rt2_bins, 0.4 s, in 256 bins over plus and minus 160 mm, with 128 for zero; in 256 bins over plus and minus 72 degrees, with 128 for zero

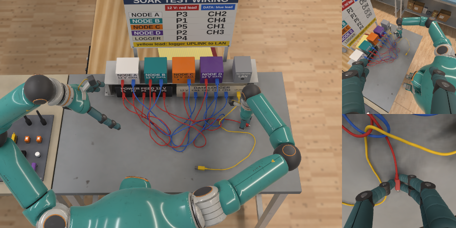R 467 -492 879, 1 -4 -100, 85 -52 3, 6, tips 0 -15 145, 12 8 146, -12 8 146. L 295 29 1414, 19 -60 -78, -95 -30 0, 126, tips 0 75 145, 12 -74 147, -12 -74 147. Base. Camera -349 -99 2433, 50 -5 -86, -12 -99 -2

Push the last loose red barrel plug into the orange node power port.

0 117 134 169 128 128 163 255 128 133 125 128 124 126 128 124 126 128 128 128 128 128 128 0 128 128 128 128 128 128 128 128 128 128 128 128
